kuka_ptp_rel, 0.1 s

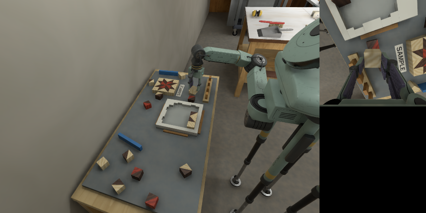R joints 91 106 -68 110 -68 104 -48, 583 -233 972, 1 -2 -100, 95 -31 2, 41. Torso joints 585. Base. Camera 473 688 1647, 28 -68 -68, -95 -32 -7

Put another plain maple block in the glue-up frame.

PTP_REL {A1 -1.55, A2 0.42, A3 1.28, A4 3.43, A5 1.78, A6 -0.57, A7 1.65}
GRIP(32.8)
